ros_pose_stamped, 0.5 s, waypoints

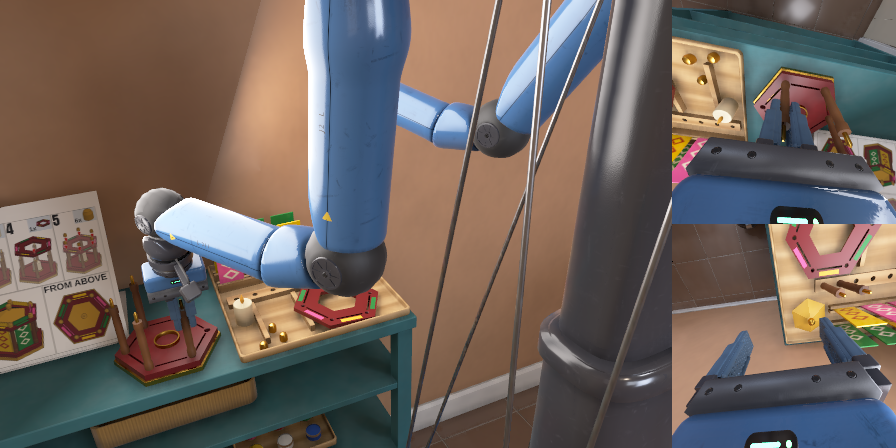R 554 -23 1004, 0 0 -100, 0 100 0, 94. L 399 403 905, 17 -1 -99, 6 100 0, 14. Base. Camera -410 458 1450, 82 -36 -44, -42 -91 -5
right_pose: {position: {x: 0.5538, y: -0.0234, z: 1.0041}, orientation: {x: 0.000, y: -1.000, z: 0.000, w: 0.000}}
right_gripper: {position: 0.0940}
left_pose: {position: {x: 0.3988, y: 0.4035, z: 0.9052}, orientation: {x: 0.027, y: 0.996, z: -0.003, w: 0.086}}
left_gripper: {position: 0.0135}
base: {forward: 0.0000, left: 0.0000, turn_left: 0.000}

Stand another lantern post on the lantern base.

right_pose: {position: {x: 0.5537, y: -0.0234, z: 1.0041}, orientation: {x: 0.000, y: -1.000, z: 0.000, w: 0.000}}
left_pose: {position: {x: 0.3989, y: 0.4034, z: 0.9010}, orientation: {x: 0.027, y: 0.996, z: -0.003, w: 0.085}}
left_gripper: {position: 0.0275}
base: {forward: 0.0000, left: 0.0001, turn_left: 0.000}
